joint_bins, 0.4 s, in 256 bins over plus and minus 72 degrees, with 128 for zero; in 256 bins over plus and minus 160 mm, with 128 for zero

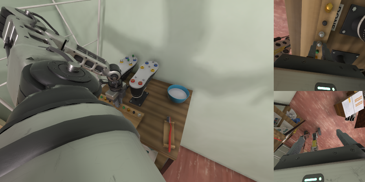R joints -27 136 23 117 -57 63 -140, 379 -270 263, 0 0 -100, 0 -100 0, 110. L joints 55 105 -97 118 -103 50 -44, 213 467 40, 0 0 -100, 88 48 0, 20. Torso joints 473. Base. Head 58 44. Camera 84 70 530, 38 61 -70, 85 -53 0

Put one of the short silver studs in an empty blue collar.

128 128 128 128 128 128 128 255 127 127 127 127 127 127 128 46 128 128 128 128 128 128
